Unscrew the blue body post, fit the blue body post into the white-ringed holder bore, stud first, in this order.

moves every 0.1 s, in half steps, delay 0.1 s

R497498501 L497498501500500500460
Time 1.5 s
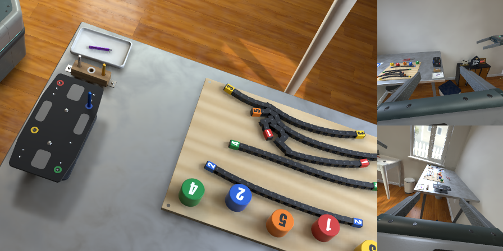C557 R384650420587530462464488408128e277696469 L508638496472531409404491527128e486679597

L495502490501500498460
L495508471504502498460
L491516443505502496478
L489526415508504495500
L487534393509504494500
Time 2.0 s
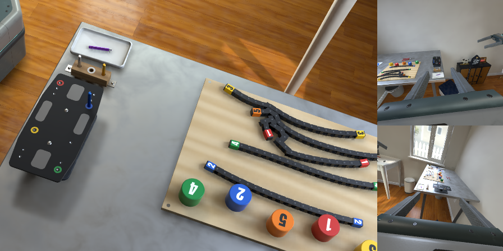C557 R384650420587530462464488408128e277696469 L508640489471534410404492528069e488677594

L486538378510504492500
L485540370513504491500
L484542367513506491500e536474416
L485544366513506491500
L484544363511506490500
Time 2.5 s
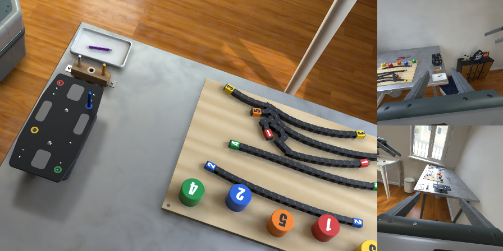C557 R384650420587530462464488408128e277696469 L505648464469542415405494531069e495672581

L484544363511504490500
L484542363511504490500
L483542365513504491500e502486372
L484542363513504491500
L484542363513504491500
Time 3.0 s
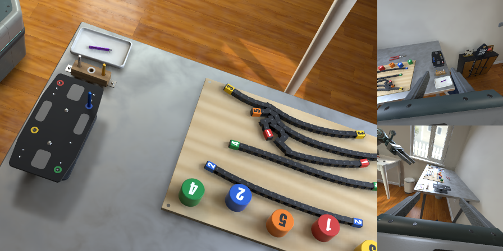C557 R384650420587530462464488408128e277696469 L502659434468552420406497535069e498668558

L484542363513504491500
L484542363513504491500
R498498503 L484542363511504490500
L485540366511504490500e462466361
L485538373511504490500e457462365
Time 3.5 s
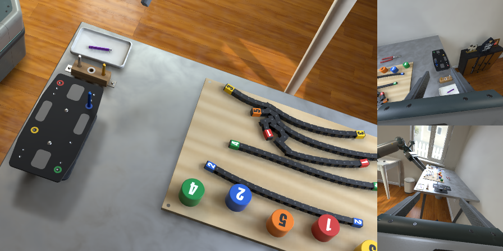C557 R384650420587530462464488408128e277696469 L500668408468560426408499538069e494663532

L486532387510504492500
L487526407509504494500
L490518437506502494500
L493508465
hold
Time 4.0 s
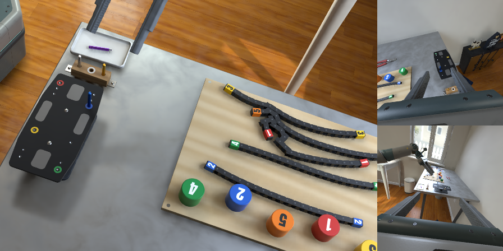C557 R384650420587530462464488408128e277696469 L498672392469564430409500541069e487656514

hold
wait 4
L496496502
hold
hold
L498496503
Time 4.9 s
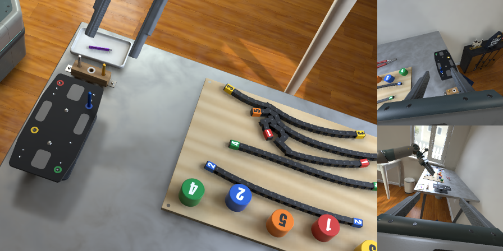C557 R384650420587530462464488408128e277696469 L498672392469564430408500540069e487656514

hold
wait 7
L494504494504500498461
L491514487510500495500
L486524477519500493500
L483532471524500489500
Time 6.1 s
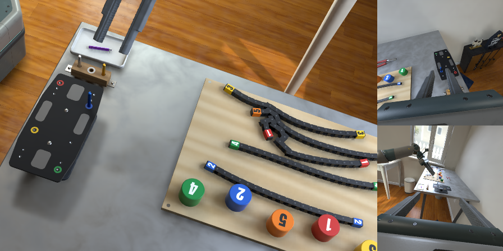C557 R384650420587530462464488408128e277696469 L497674391470567432409500540030e486654511

L483534466526500488500
L482534468527500486500
L486528473524500489500
L488520481518498490500
L493512489511498493500
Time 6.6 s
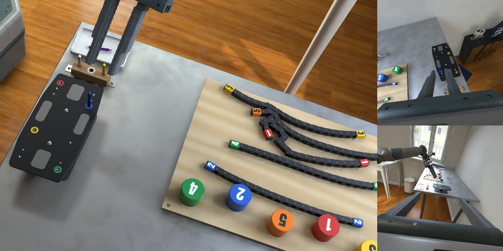C557 R384650420587530462464488408128e277696469 L494681384475580445409500541030e481645499

hold
hold
hold
hold
hold
hold
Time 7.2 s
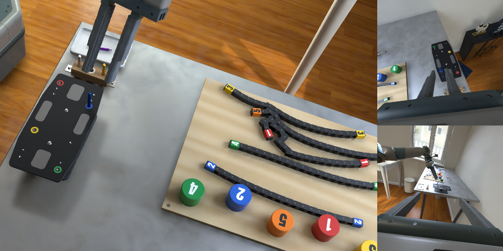C557 R384650420587530462464488408128e277696469 L494682383477582447408500540030e480644497

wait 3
L495508497500500500488
L492520490
L489530484
L487534480
L487534480
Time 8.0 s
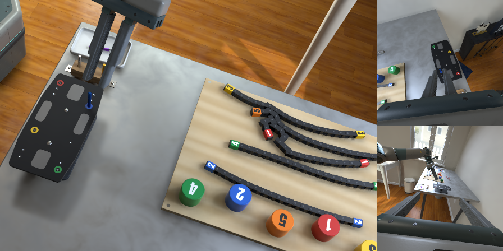C557 R384650420587530462464488408128e277696469 L493686381477582447408500540018e477644495

L487534480
L489530484500500500500
L491524487
L494514491
hold
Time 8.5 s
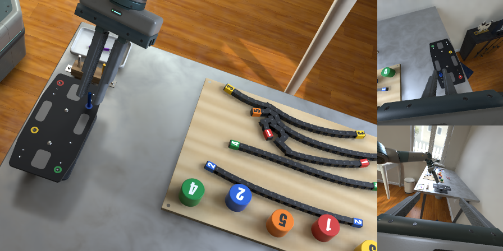C557 R384650420587530462464488408128e277696469 L491692377477582447408500540018e474643492

hold
L498498503501500498482
hold
hold
hold
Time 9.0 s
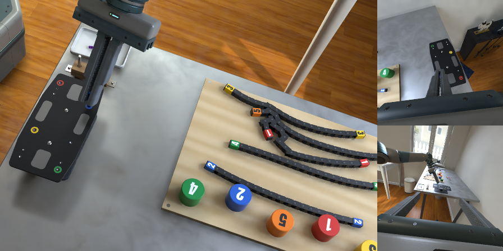C557 R384650420587530462464488408128e277696469 L491693377477582448408500540004e473642491

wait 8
L500496504500492500500
L500496504500482500500
L500496504500468500500
L500496504500456500500e499550525
L500496504499450502500
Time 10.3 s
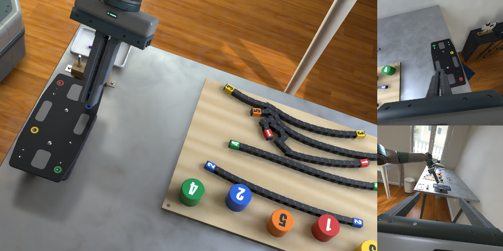C557 R384650420587530462464488408128e277696469 L491693377483582446405500530004e475648495

L500496504499446502500
L500496504499446502500
L500496504500446500500
L500496504500446500500
L500496504501446503500
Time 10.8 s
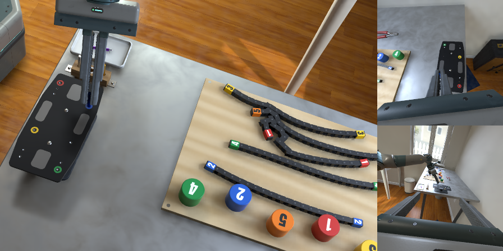C557 R384650420587530462464488408128e277696469 L492693377506582443400501491004e473656498

L500496504501446503500e483498485
L500496504501446503500e492484483
L499496506500446500500e498472480
L499496506500446500500e499462476
L499496506500446500500e493456470
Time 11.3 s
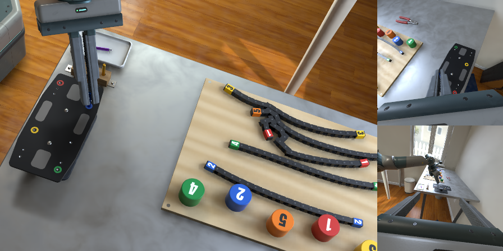C557 R384650420587530462464488408128e277696469 L492693377524582448409501458004e472654496

L499496506501446503500e487450464
L499496506501446503500e482446458
L499496506501446503500e475442454
L499494506502446501500e465438447
L497494508502446501500e457438445
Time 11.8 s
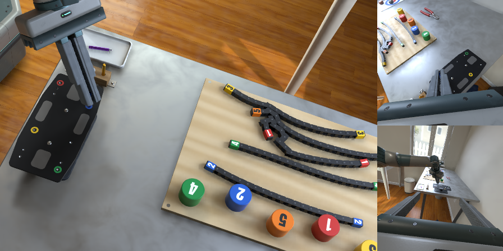C557 R384650420587530462464488408128e277696469 L493693377541582460430500428004e469644489

L497494508500446500500e447438438
L497494508499446502500e438438440
L497494508499452502500e432442439
L499492506499460502500e433450449
Le450466464
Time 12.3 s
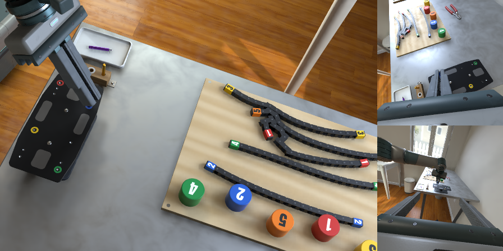C557 R384650420587530462464488408128e277696469 L493693378553582477459500409004e459633478

L497492505500486500500
hold
hold
hold
hold
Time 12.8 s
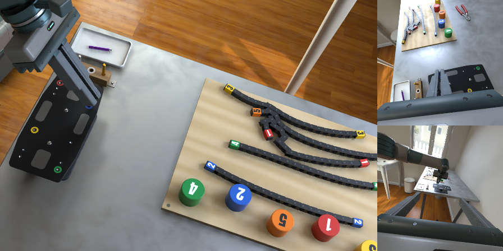C557 R384650420587530462464488408128e277695470 L493693378555582481468500405004e456631476

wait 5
L495492504502510501510
L496492502502520501500
L496494502500534500500
L501500503500544500500
L499502502500550500500
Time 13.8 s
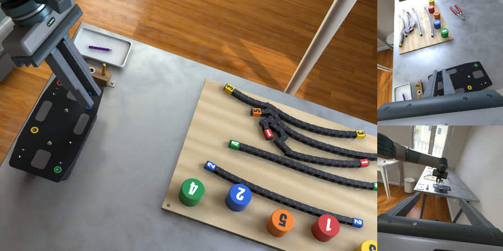C557 R383650420587530462464488408128e277695470 L492692378551582474454500411014e463633481

L499500502502554501500
L497498501499554502500
L497498501501556503500
L497498501499556502500
L497498501500556500500
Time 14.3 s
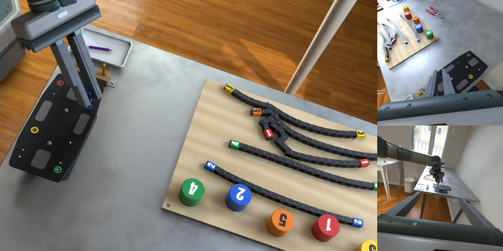C557 R384650420587530462464488408128e277695470 L492692377538582458425500434014e476635491

L497498501500554500500
L496498502500554500500
L496498502499554502500
L496498502499554502500
L496498500499554502500
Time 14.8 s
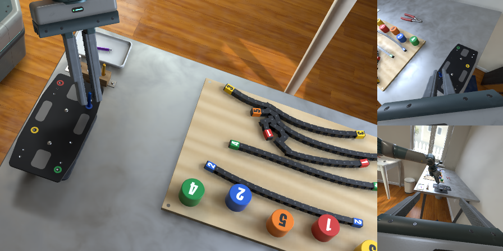C557 R384650420587530462464488408128e277695470 L492692377520582447406500465014e484635499

L497496501500554500500
L494496501500556500500
L496496502500556500500
L496498502499556502500
L496498502499554502500
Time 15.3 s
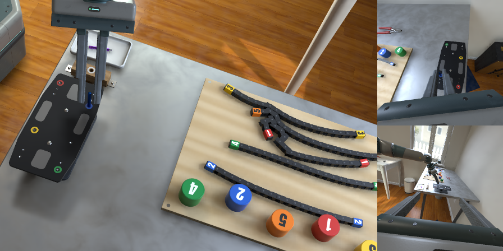C557 R384650420587530462464488408128e277695470 L491692377499582443400500502014e487635501

L494498501500554500500
L494496501500554500500
L494496501498548499500
L493496503498538499485
L497498505498516499500
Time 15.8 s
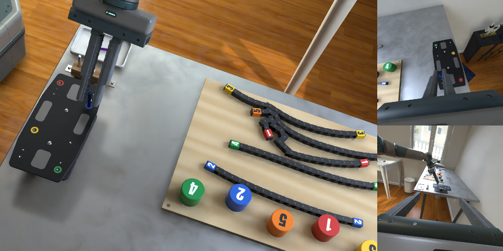C557 R384650420587530462464488408128e277695470 L491693377480582446406500535005e482634496

L498496503500494500500
L499496502500472500500
L501496503500458500500
L501496503500450500500
L501496503499448502500
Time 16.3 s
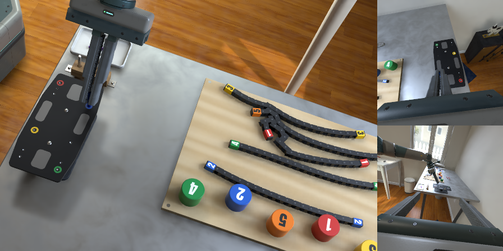C557 R384650420587530462464488408128e277695470 L491693377489582444402500520004e485634499

L501496503499448502500
L501496503499446502500
L501496503499446502500
L501496503500446500500
L501496503500446500500
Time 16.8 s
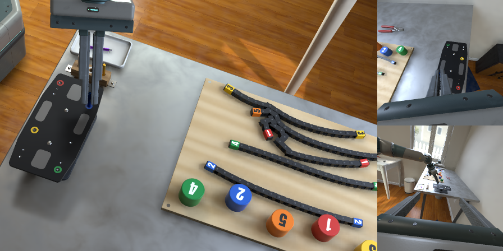C557 R384650420587530462464488408128e277695470 L492693377512582444402501480004e486634501

L500494504500446500500
L500494504499446502500
L500494504497446501500
L500494504499446502500
L500492504500446500500
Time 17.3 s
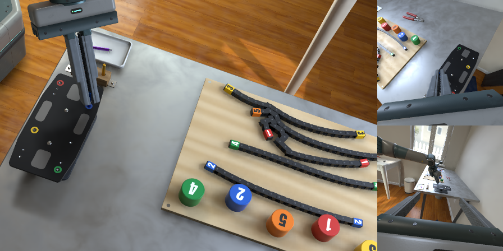C557 R384650420587530462464488408128e277695470 L492693377530582451414500449004e482634496

L500492504500446500500
L500492504498446499500
L500490504498446499500
L500490504498446499500
L501488506498446499500
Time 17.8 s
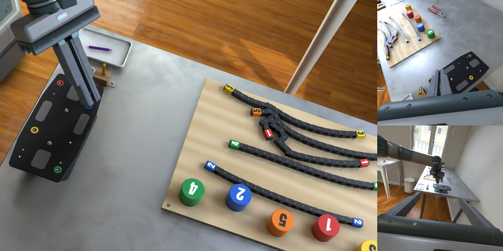C557 R384650420587530462464488408128e277695470 L493693378545582466439501421004e471633486

L500488504498448499500
L500486504498454499500
L499486506498462499500
L499486506497476498500
hold
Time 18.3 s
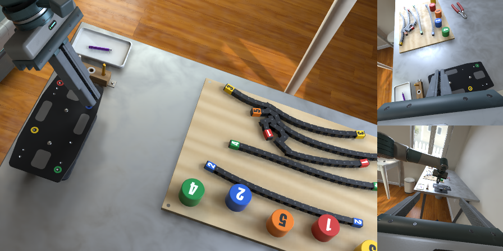C557 R384650419587530462464488408128e277695470 L493693378553583481465501406004e457630477

hold
L498486503499498497500
hold
hold
hold
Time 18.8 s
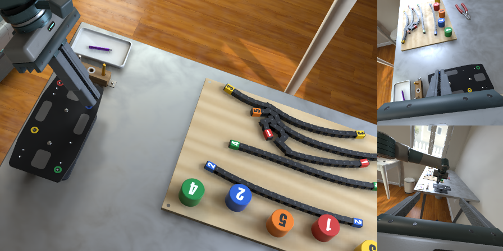C557 R384650420587530462464488408128e277695470 L493693378554582482467501405004e456630476

hold
L499480502497510498510
L499476502497520498500
L496484502497534498500
L498502503499544497500
L499506502500550500500
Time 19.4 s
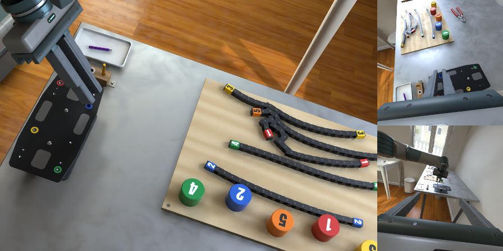C557 R383650420587530462464488408128e277695470 L493690378552581473454500411014e465631481

L497502501500554500500
L496500502502556501500
L496500502500556500500
L497500501500554500500
L497500501500554500500
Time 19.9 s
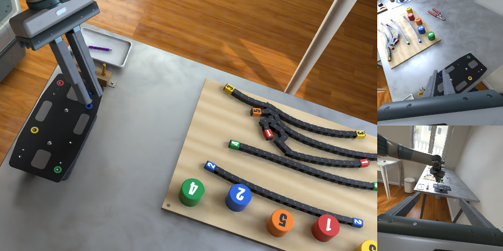C557 R384650420587530462464488408128e277695470 L492690377539581456425500434014e478633492

L496498500500554500500
L496498502500554500500
L494498501500556500500
L496500502500556500500
L497498501500556500500
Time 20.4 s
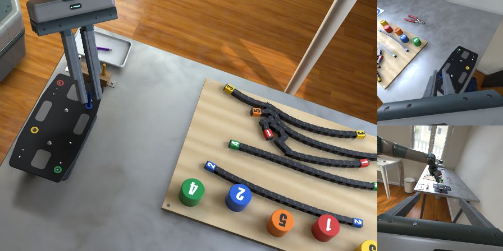C557 R384650420587530462464488408128e277695470 L492691377523581446408501462014e485634499

L497498501500554500500
L497498501500554500500
L496498502500554500500
L494498501500554500500
L496496502500554500500
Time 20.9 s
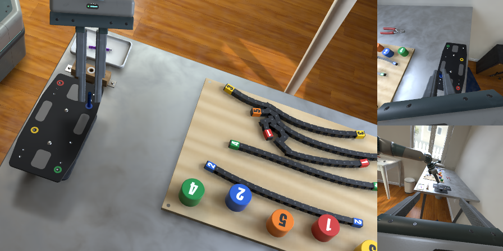C557 R384650420587530462464488408128e277695470 L492691377502582442400501498014e487633502

L494496501500556500500
L493498503500554500500
L493498503500548500500
L495498504500538500485
L496496502498516499500
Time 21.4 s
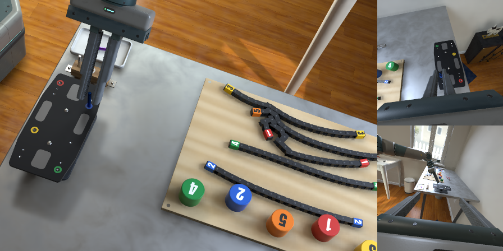C557 R384650420587530462464488408128e277695470 L491691377482582445406501533014e483633497

L498496503498494499500
L501496503498472499500
L501496503500458500500
L502496501500450500500
L502496501500448500500
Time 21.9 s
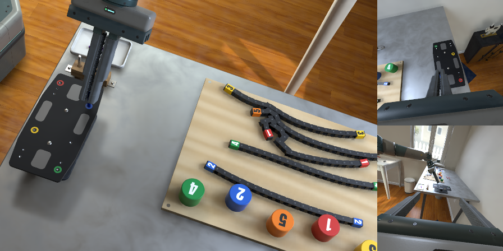C557 R384650420587530462464488408128e277695470 L491691377489582443402501520004e486633500

L501496503499446502500
L501496503499446502500
L501496503497446501500
L501496503497446501500
L501496503497446501500
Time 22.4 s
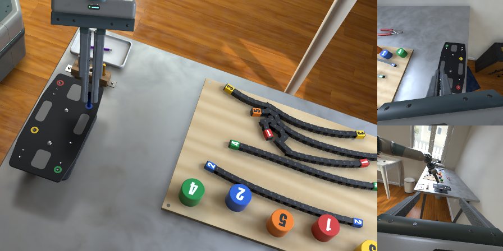C557 R384650420587530462464488408128e277695470 L492691377511581443401501483004e487633501

L501496503499446502500
L501494503499446502500
L501494503499446502500
L501494503497446501500
L500494504497446501500
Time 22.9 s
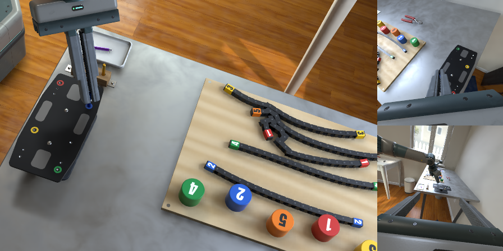C557 R384650420587530462464488408128e277695470 L492691377528582450412501452004e482632495

L500492504497446501500
L500492504497446501500
L500490504497446501500
L500490504498446499500
L500488504498446499500
